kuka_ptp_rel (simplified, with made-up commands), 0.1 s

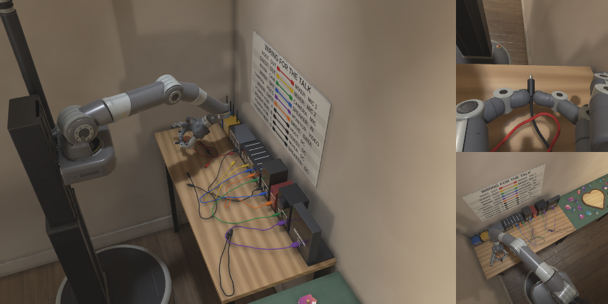R joints -16 84 10 53 -130 -104 139, 497 305 62, -74 21 -63, 14 98 17, 4, tips 0 -15 159, 30 102 174, 0 12 161, -30 100 175. Torso joints 924. Base. Camera 155 -1349 1382, 26 72 -64, 94 -35 -1

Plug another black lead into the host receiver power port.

PTP_REL {A1 2.31, A2 -1.97, A3 0.48, A4 4.50, A5 1.27, A6 5.11, A7 -0.41}
GRIP(0.0)
